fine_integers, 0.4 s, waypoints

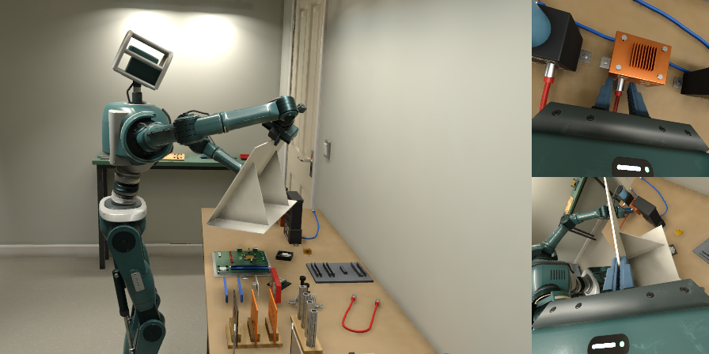R 460 -405 467, 12 79 -61, 70 -50 -51, 3. L 647 103 46, 56 -10 -82, -16 -99 1, 26. Base. Camera -98 -2048 740, 30 93 -23, 95 -30 5
45957,-40514,46661,-21332,-8154,-5545,261,64673,10338,4583,29395,-2338,9133,2637,0,0,0

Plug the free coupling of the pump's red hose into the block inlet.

45958,-40489,46715,-21324,-8115,-5492,0,62985,10962,8783,29428,-2219,9127,3037,-13,6,0
